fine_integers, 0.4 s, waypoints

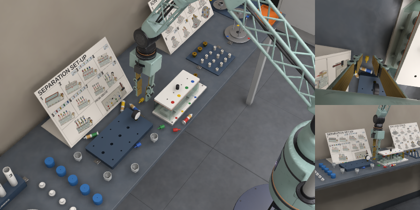R 804 121 48, 0 10 -99, -100 -2 0, 41. Camera 30 1064 1492, 37 -50 -78, -80 -60 1
80420,12134,4818,-21867,21510,1108,4104

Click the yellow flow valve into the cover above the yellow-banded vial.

80603,12182,2622,-21859,21557,1113,2503
